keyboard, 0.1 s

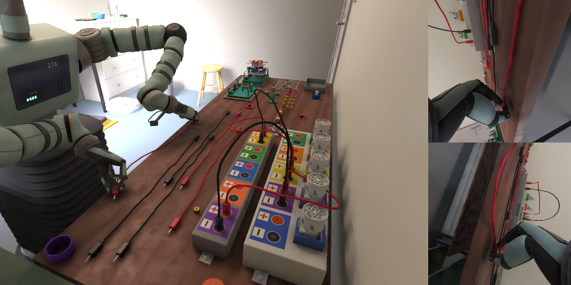R -256 421 485, 20 66 -73, 97 -2 25, 2, tips 12 29 104, 13 50 105, 5 37 54. L -86 422 893, 23 66 72, -96 2 29, 1, tips 12 -29 104, 14 -50 105, 6 -37 54. Base. Camera 437, -1 51 86, 100 1 0

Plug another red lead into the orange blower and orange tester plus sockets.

R> d2 r5 i1 x2 L> d2 r6 s2 k1 x1
